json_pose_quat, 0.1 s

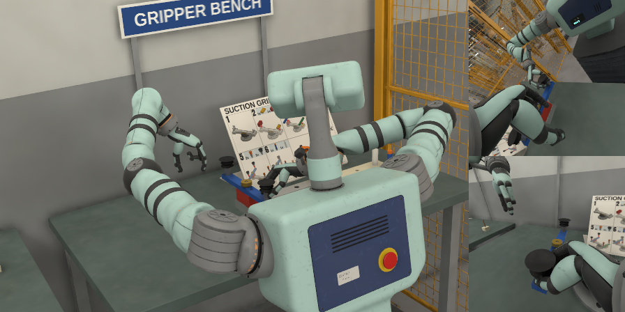R 460 -106 152, -1 71 -71, 100 0 -1, 12, tips 13 25 104, 18 50 104, 3 49 105. L 571 57 233, 0 0 -100, 51 86 0, 31, tips 13 -9 104, 13 -70 105, 6 -37 62. Base. Camera -849 681 845, 83 -44 -36, -49 -87 -7
{"right": {"position": [0.460, -0.106, 0.152], "rotation": [0.274, -0.654, -0.652, -0.267], "gripper": 0.012, "thumb": [0.013, 0.025, 0.104], "index": [0.018, 0.050, 0.104], "middle": [0.003, 0.049, 0.105]}, "left": {"position": [0.571, 0.057, 0.233], "rotation": [0.003, -0.265, -0.964, 0.000], "gripper": 0.031, "thumb": [0.013, -0.009, 0.104], "index": [0.013, -0.070, 0.105], "middle": [0.006, -0.037, 0.062]}, "base": [0.000, 0.000, 0.000]}

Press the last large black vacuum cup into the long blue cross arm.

{"right": {"position": [0.460, -0.106, 0.155], "rotation": [0.273, -0.654, -0.653, -0.268], "gripper": 0.000, "thumb": [0.015, 0.043, 0.098], "index": [0.017, 0.040, 0.100], "middle": [0.003, 0.042, 0.102]}, "left": {"position": [0.571, 0.057, 0.234], "rotation": [0.002, -0.265, -0.964, 0.000], "thumb": [0.014, -0.009, 0.104]}}
